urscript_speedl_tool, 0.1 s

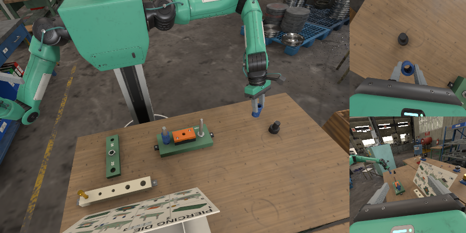R -493 278 367, 97 16 -17, -17 -2 -98, 110. L 333 595 565, 20 94 -28, -82 0 -57, 33. Base. Camera 697, -6 74 67, 100 8 0

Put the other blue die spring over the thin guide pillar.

speedl(in_tool([0.000, 0.000, 0.000, 0.00, 0.00, 0.00]), a=5) # right
rq_move(0) # right
speedl(in_tool([-0.013, 0.197, -0.110, -0.18, 0.00, 0.48]), a=5) # left
rq_move(202) # left
set_base([0.000, 0.000, 0.00])
